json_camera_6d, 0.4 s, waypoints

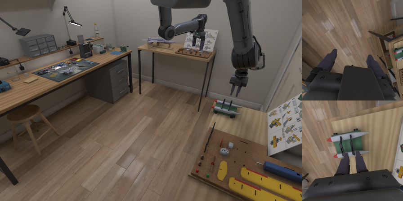R 538 -44 1096, -2 83 56, 87 29 -40, 22. L 387 -452 1416, -1 84 55, 38 51 -77, 94. Base. Camera 1534, 1 -84 -55
{"right": {"position": [0.538, -0.044, 1.096], "rotation": [0.488, -0.478, 0.730, 0.872, 0.285, -0.397], "gripper": 0.022}, "left": {"position": [0.387, -0.452, 1.416], "rotation": [0.923, -0.201, 0.328, 0.385, 0.507, -0.771], "gripper": 0.094}, "base": [0.000, 0.000, 0.000]}

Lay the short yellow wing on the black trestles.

{"right": {"position": [0.538, -0.049, 1.093], "rotation": [0.489, -0.475, 0.732, 0.872, 0.286, -0.397], "gripper": 0.022}, "left": {"position": [0.387, -0.452, 1.416], "rotation": [0.923, -0.201, 0.329, 0.385, 0.508, -0.771], "gripper": 0.094}, "base": [0.000, 0.000, 0.000]}
